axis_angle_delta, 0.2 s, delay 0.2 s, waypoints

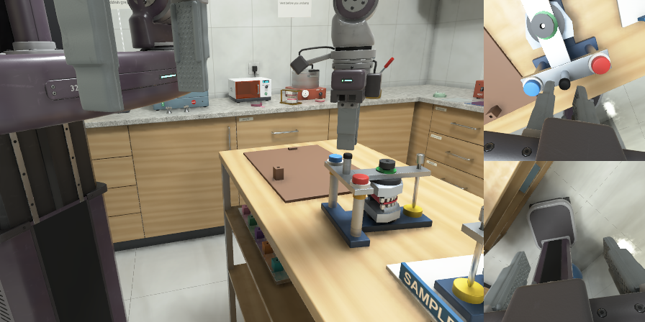R 316 -152 1165, 0 0 -100, 0 -100 0, 94. L 415 219 1032, 1 0 -100, 1 -100 0, 26. Base. Camera 489 -351 1187, -42 85 -33, 90 44 -3

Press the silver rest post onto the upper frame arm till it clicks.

right position: -0.1 0.0 0.0; rotation: 0.17 -0.98 -0.02 0.1
left position: -6.6 -0.6 4.1; rotation: -0.54 0.84 0.06 0.4; gripper: 6.6
base: 0.0 0.0 0.0
